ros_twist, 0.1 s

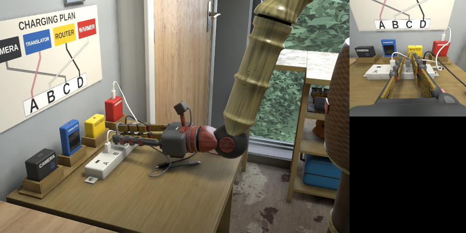R 718 280 55, 99 -7 -12, -7 -100 3, 26. Base. Camera 378 1036 457, 24 -89 -39, -96 -26 1

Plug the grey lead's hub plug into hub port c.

twist: {linear: {x: -0.014, y: 0.003, z: 0.008}, angular: {x: -0.03, y: 0.09, z: 0.05}}
gripper: {position: 0.026}
cmd_vel: {linear: {x: 0.000, y: 0.000}, angular: {z: 0.00}}
